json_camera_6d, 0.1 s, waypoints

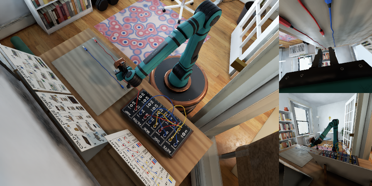R -151 -161 1207, -52 -33 79, -79 53 -30, 21. Base. Camera 1113, 6 -44 -89
{"arm": {"position": [-0.151, -0.161, 1.207], "rotation": [0.321, 0.778, 0.540, -0.790, 0.535, -0.300], "gripper": 0.021}, "base": [0.000, 0.000, 0.000]}

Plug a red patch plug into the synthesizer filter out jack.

{"arm": {"position": [-0.158, -0.160, 1.238], "rotation": [0.286, 0.790, 0.543, -0.810, 0.502, -0.303], "gripper": 0.021}, "base": [0.000, 0.000, 0.000]}
